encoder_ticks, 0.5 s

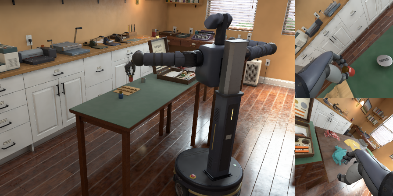R joints 125 84 -119 120 60 -61 53, 520 -398 983, 17 -3 -98, 97 -16 18, 39, tips 15 20 124, 24 74 126, 7 74 125, -10 40 66, -21 39 59. L joints 83 64 -91 89 56 -61 59, 622 431 865, 0 0 -100, -91 -41 0, 17, tips 15 -31 124, 24 -63 125, 6 -63 125, -10 -42 56, -22 -42 51. Torso joints 615. Base. Camera -1413 1160 1510, 85 -37 -37, -39 -92 3
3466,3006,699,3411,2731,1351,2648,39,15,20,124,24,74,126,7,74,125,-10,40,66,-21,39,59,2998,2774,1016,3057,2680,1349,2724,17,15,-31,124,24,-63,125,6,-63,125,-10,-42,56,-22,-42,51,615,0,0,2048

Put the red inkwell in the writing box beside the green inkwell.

3468,3006,700,3411,2734,1349,2646,39,15,20,124,24,74,126,6,74,125,-10,40,66,-22,39,59,3050,2766,1005,3160,2682,1281,2768,3,16,-46,120,23,-56,123,6,-55,122,-11,-43,55,-21,-41,51,613,0,0,2048
